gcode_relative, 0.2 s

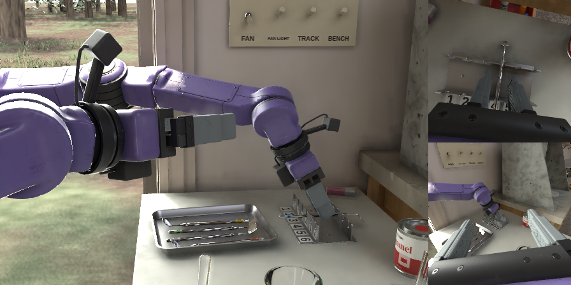R 500 -202 260, 73 67 -10, 68 -72 16, 94. L 759 67 38, 48 0 -88, 0 -100 0, 30. Camera 468 -762 390, 10 96 -26, 99 -10 0

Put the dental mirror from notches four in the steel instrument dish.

T2 G91 G1 X0.5 Y0.4 Z-1.4
